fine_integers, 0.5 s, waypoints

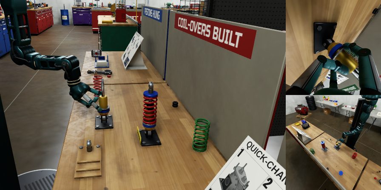R 293 -316 78, 49 -57 -67, 42 -51 75, 56, tips 0 30 107, 35 20 155, -34 20 155. Base. Camera -209 -1233 566, 60 71 -38, 77 -64 3
29253,-31568,7809,21874,7960,3690,5615,0,2980,10680,3488,2014,15525,-3381,1952,15475,0,0,0

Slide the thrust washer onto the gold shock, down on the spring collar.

29237,-31667,7254,21888,7954,3680,6291,0,2960,10714,4895,2818,15524,-4775,2748,15475,10,0,3
